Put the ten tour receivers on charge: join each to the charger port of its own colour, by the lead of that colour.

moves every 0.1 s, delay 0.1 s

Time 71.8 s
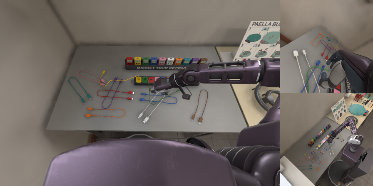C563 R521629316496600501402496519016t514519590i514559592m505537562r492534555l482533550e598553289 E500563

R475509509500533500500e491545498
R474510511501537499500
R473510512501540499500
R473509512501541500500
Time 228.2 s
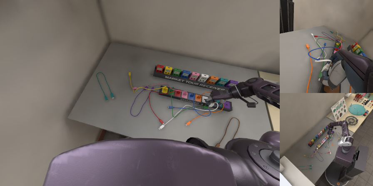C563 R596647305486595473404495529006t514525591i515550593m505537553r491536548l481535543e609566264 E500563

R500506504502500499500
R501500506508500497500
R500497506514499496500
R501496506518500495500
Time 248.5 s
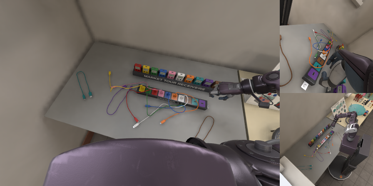C563 R592626308494600501404494527013t514522591i514558591m506537562r492534555l482533550e614552247 E500563

B499477500
B499488500
hold
hold
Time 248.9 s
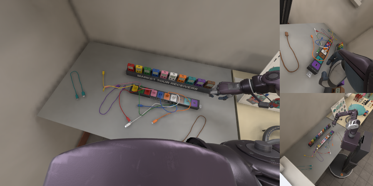C563 R591626308494600501404494527013t514522591i514558591m506537562r492534555l482533550e614552247 E500563

hold
hold
hold
hold
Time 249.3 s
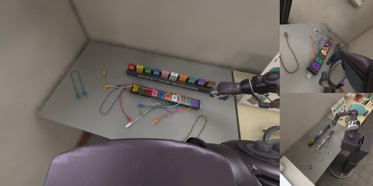C563 R592626308495600501404495527013t514522591i514558591m506537562r492534555l482533550e615552247 E500563

hold
R496500499500499500500t500499500
R482502495500491500500
R466505490500482500500
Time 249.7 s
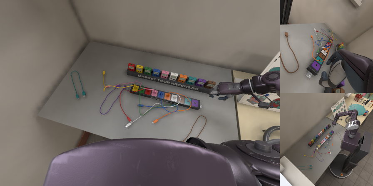C563 R591626308494600501404494526013t514521591i514558591m506537562r492534555l482533550e615552247 E500563

R455507487500470499500
R453508486500462499500
R455508486500457500500
R458508487500456500500
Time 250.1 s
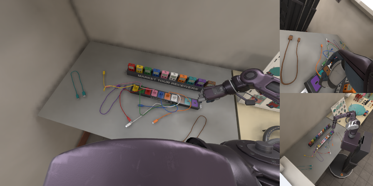C563 R575629303495600499401495484014t514521591i515558591m506537562r492534555l482533550e614558251 E500563

R460508487500456499500e487524532
R461507488500456499500e485513540
R462507488500456500500e483500547
R463507488500456500500e479493552
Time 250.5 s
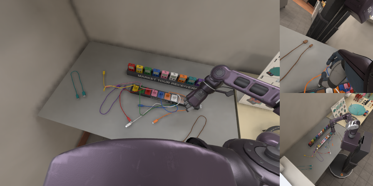C563 R559632298497600497428496430014t514521591i515558591m506537562r492534555l482533550e609567264 E500563

R464508488500456499500e473490555
R464508487500456499500e467491555
R463508487500457500500e459492555
R461509486500457500500e449490556
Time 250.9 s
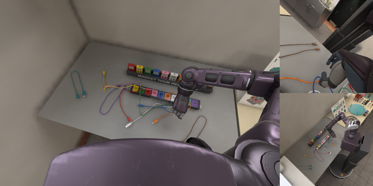C563 R545636293500600497481497402014t514521591i515558591m506537562r492534555l482533550e599565285 E500563

R459510485500457500500e435488557
R456511484500458500500e423487553
R455515483500464500500e419494542
R456519484500472500500e428509526
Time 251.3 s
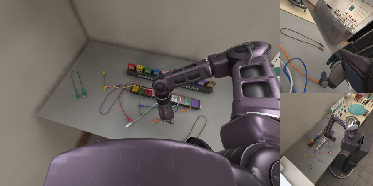C563 R529640288502600497538497408014t514521591i515558591m506537562r492534555l482533550e574560307 E500563

R468521488500484501500e453519510
R483520493e478516502
R495512497e493509499
R499505499
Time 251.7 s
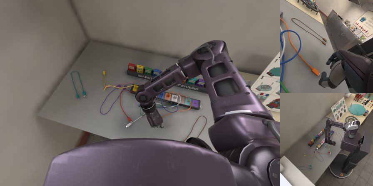C563 R519648284502600497556497417014t514521591i515558591m506537562r492534555l482533550e554565314 E500563

hold
hold
hold
R502508504500501500500
R504515507
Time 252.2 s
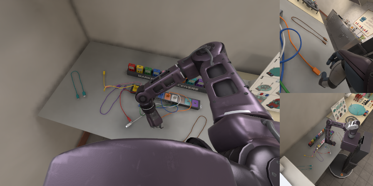C563 R519649284501600498556497417014t514521591i515558591m506537562r492534555l482533550e553566314 E500563

R504517506500501500500
R501514503
R499512500
R499510499
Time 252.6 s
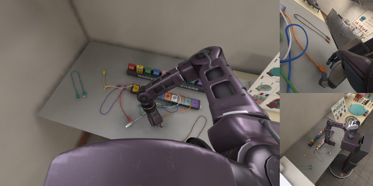C563 R520655286501600497555497416014t514521591i515558591m506537562r492534555l482533550e554570313 E500563

R499507499
R499504500
hold
hold
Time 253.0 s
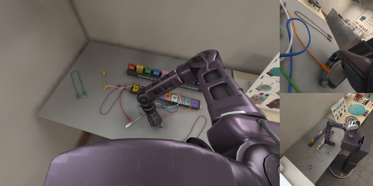C563 R520658286501600497555497416014t514521591i515558591m506537562r492534555l482533550e553572312 E500563

hold
R499501499
R499502499
hold
hold
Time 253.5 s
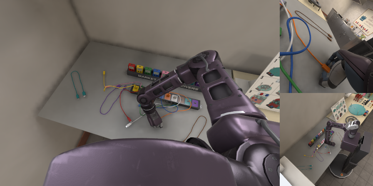C563 R520658286501600498555497416014t514521590i515558591m506537562r492534555l482533550e553572312 E500563

Rt500505500i500496500
hold
Ri500496500
Ri500496500
Ri500496500
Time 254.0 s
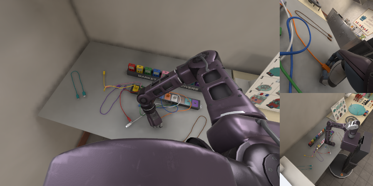C563 R520658286501600498555497416007t514525590i515554591m506537562r492534555l482533550e553572312 E500563

Rt500502500i500496500
Rt500502500i500496500
Rt500503500i500496500
Rt500500499i500499499
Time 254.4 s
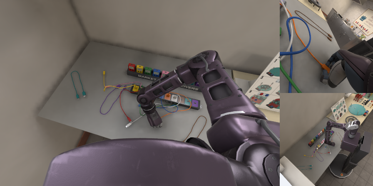C563 R520658286501600497555497416004t514527590i515550591m506537562r492534555l482533550e553572312 E500563

Rt501503498i501497498m500500498r500500498l501500498
R499500500t501505497i501495497m500500497
R499496500r500500497
R499491500t501506498i501494498m500500497l501500498
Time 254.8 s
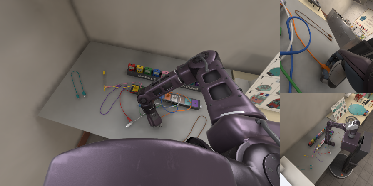C563 R520658286501600497555497416003t515527589i515549591m506537560r492534554l482533549e553572312 E500563

R500485499t500506498m500500497r500500498
R500481500r500500498l500500498
R499475499t500507498i501494497m500500497r500500498l500500498
R499473499e503479505
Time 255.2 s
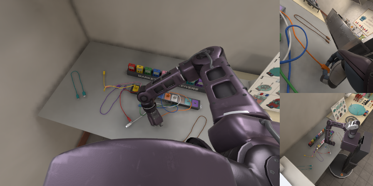C563 R520651286501600498555497416003t514527590i516549591m506537557r492534551l483533546e555567313 E500563

R499481499m500500498r500500498l500500498e500484504
Rm500500498r500500498e500495501
hold
hold
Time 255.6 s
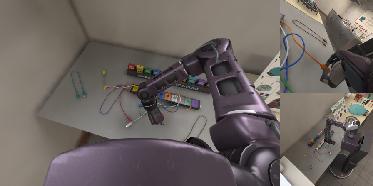C563 R520646286501600498555497416003t514527590i516549592m506537554r492534549l482533544e555563314 E500563

Rm500501499r499501499l500501499
R498493503e497489503
R497480508t501507497i501493496e494477505
R495467514r500501499l500501499e495465506
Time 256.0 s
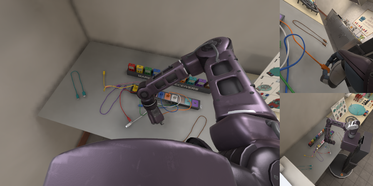C563 R520644287501600498555497416003t514527590i516549592m506538553r491535548l482534544e555562314 E500563

R494459519e494457505
R496456523r500501499
R498456526e496452499
R501458530500502500500e493451497
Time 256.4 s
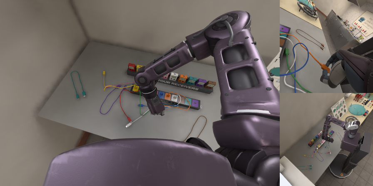C563 R519628295501600497555497416003t514527590i515549592m506538553r492535547l482535543e554547316 E500563

R503461534500506500500e501459494
R506466535499514501500e515475492
R508472534498525502500e526489491
R509476532499533503500e529495491
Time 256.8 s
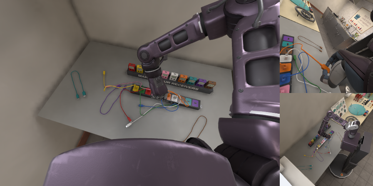C563 R521613308500600497543497410003t514527590i515549592m506538553r492536547l482535543e556531314 E500563

R509480529499535503500e529498490
R510484527500535503500
R511487525500536503500
R513490524500535503500
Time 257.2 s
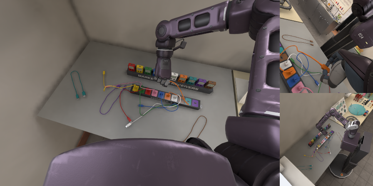C563 R524606320493600497497497400003t514527590i515549592m506538553r492536547l482535543e567530310 E500563

R515494523501535504500
R516497522502535504500e533513484
R517500520502536503500e535517481
R519503518502536503500e535518478
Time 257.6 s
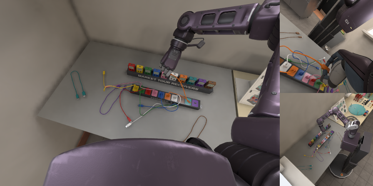C563 R531604331488599503445496417003t514527590i515549592m506538553r492536547l482535543e582535302 E500563

R520505517503535503500e533519477
R520507517503535503500e532517473
R521508516504535502500e528514474
R522509517504536502500e526513473
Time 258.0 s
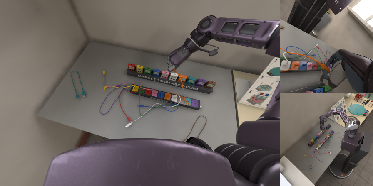C563 R538606338488599512416496447003t514527590i515549592m506538553r492536547l482535543e592540295 E500563

R523508517504536502500e523511474
R524510517504536501500e518507478
R525512518504535500500e514503481
R527518519504533500500e510504486
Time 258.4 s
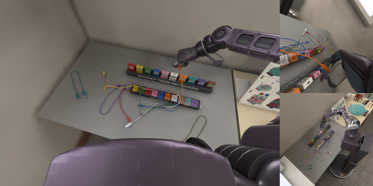C563 R548610345494598521400496493003t514527590i515549592m506538553r492536547l482535543e600544286 E500563

R529524518504527500500
R529532515503519500500
R526539510
R519537506
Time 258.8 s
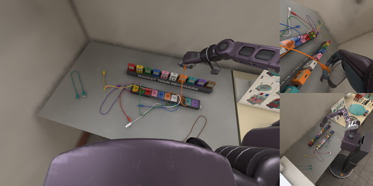C563 R561623352502597526404495527003t514527590i515549592m506538553r492536547l482535543e603551282 E500563

R511529502
R504517500
R500507499
hold
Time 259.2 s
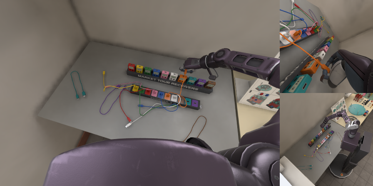C563 R565632353502597526404495526003t514527590i515549592m506538553r492536547l482535543e602556283 E500563

hold
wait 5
R498503499t501506498i501494497r500501500
R498506498t501505498
R498507498i501495498
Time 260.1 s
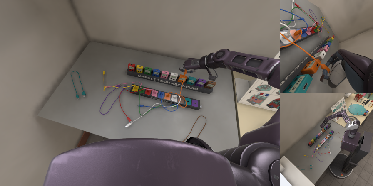C563 R565632353502596526404495526003t514527590i515549592m506538553r492536547l482535543e602557283 E500563

R499506499t501504498
R499506500i501496498
R499506501m500500501r500499501l500500501
R499506499t500503499
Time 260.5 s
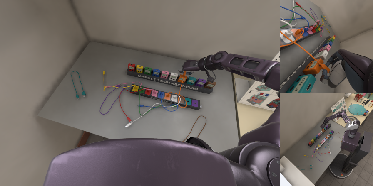C563 R564635353502597526404495526004t515527590i515549592m506538553r492536547l482535543e601558283 E500563

R498505498
R498505496m500499501r500500501
R498504496l501500501e500499500
R499503496i500497499
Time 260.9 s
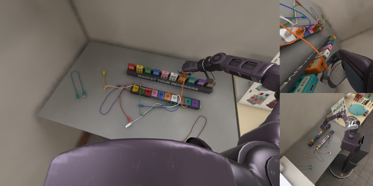C563 R564637353502597526404495526004t514527590i516549591m506538554r492535548l482535544e601560284 E500563

R499502497m500500501
R499501497t501503499
R499501497
R498501497
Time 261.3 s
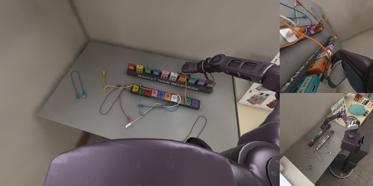C563 R564638352502597526404495526003t514527590i515549592m506537555r492536549l482535544e601559284 E500563

R498501496
hold
hold
hold
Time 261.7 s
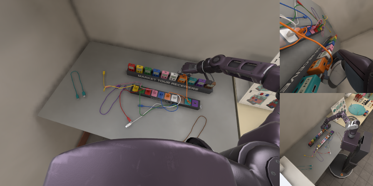C563 R564638351502596526404495527003t514527590i515549592m506537555r492536549l482535544e601559283 E500563

R500492502497500500500t502504499i501496498r500500501
R501482505492500502500t502507497i501493496
R499475500482500505500t502509496i502492495m500500499r500500499l500500499
R496476490472500508500t501507497i501494497m500501498
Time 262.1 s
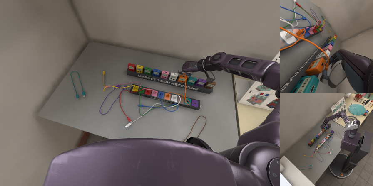C563 R564635352501598522404495527003t515527590i515549592m506537555r492536549l482535545e600558285 E500563

R493485479466500509500r500501498e487503516
R491496474467500509500t501508497i501493497e487513513
R493508478478500506500t501509496i502492496m500500499
R496515487490500503500l500500499
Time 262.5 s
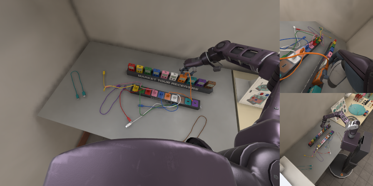C563 R562629345489598481404495529003t515527591i515549592m506538553r492536548l482535543e596558290 E500563

R499512497i501491495
R500506503502500499500
R501500506508500497500e505503494
R501497507514500496500e511499489
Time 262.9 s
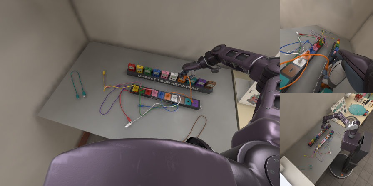C563 R561634342487595473405495529003t515527591i515549592m506538553r492536547l482535543e593562292 E500563

R502496507518500495500
R501497506519500495500
R500498505518500495500
R500498504515500496500
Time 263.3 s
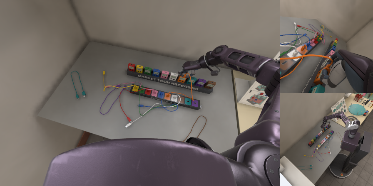C563 R562633346493600494404495528003t516527591i515549592m506538553r492536547l482535543e598561287 E500563

R500499502509500498500
R500499501504500499500
R499499499
R498497497
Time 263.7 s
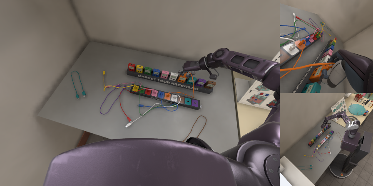C563 R563633347497600508404495527003t516527591i515548592m506538553r492536547l482535543e601560283 E500563

R498493497498500500500
R499490498497500501500
R499492499497500501500
hold
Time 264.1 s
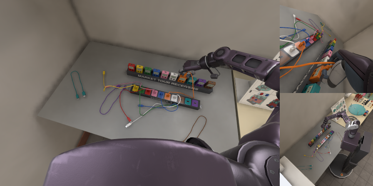C563 R562631346497600506404495527003t516527591i515548592m506538553r492536547l482535543e602559283 E500563

hold
hold
hold
hold
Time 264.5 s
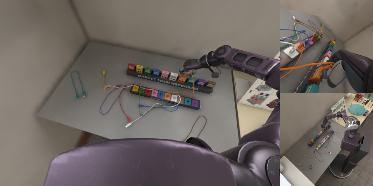C563 R562630346496600505404495527003t516527591i515548592m506538553r492536547l482535543e601559283 E500563

R499500499
hold
hold
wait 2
R500495504498500500500
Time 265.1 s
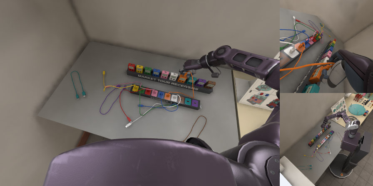C563 R562630346496600505404495527003t516527591i515548592m506538553r492536547l482535543e601559283 E500563

R501491508497500501500t500515492i503487492m500500501l500500501
R501492507497500501500t501520488i504482488
Ri504482487
Rt502520488i504481487m500500499
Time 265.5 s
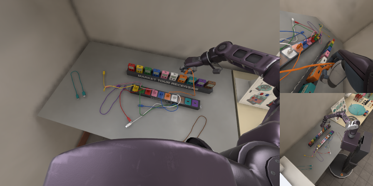C563 R563628348495600501404495527003t515528591i515549592m506538553r492536547l482535543e600559285 E500563

Ri504481486l500500499
hold
R499502499500499499500
R498506499500496499500
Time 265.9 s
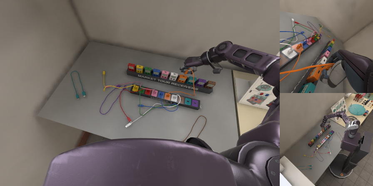C563 R563628349495600501404495527003t516527591i516548592m506538552r492536547l481535543e600559285 E500563

R498508499500495499500
R498507499
R499505499
R500503499
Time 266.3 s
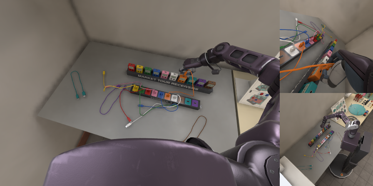C563 R563631348496600501403496523003t516527591i516548592m506538552r492536547l481535542e599560286 E500563

R500502499
R499502499
R498501500501499500500
R499501501501497500500
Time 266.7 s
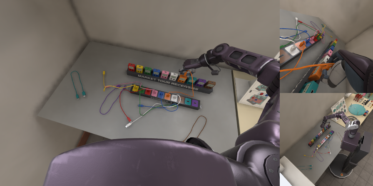C563 R563632348496600501403496523003t516527591i516548592m506538552r492536547l481535542e598561287 E500563

R498501501
R498500500500501500500t502521487
R498500497500503500500
R499500496500505500500e504495497
